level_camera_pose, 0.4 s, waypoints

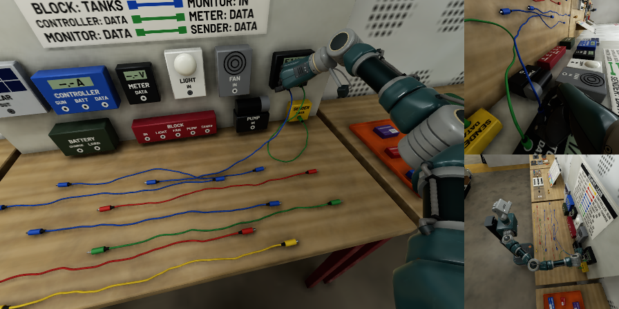R 188 333 667, -4 66 75, -95 21 -23, 3, tips 18 34 106, 19 58 108, 7 46 62, -10 44 55, -23 42 51. Base. Head -12 45. Camera 520, 0 71 71, 100 0 0
R547583417496566575405521477003t500500500i500500500m500500500r500500500l500500500 B500500500 E500500

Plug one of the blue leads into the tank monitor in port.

R547584417496566575405521477000t501509495i501489493
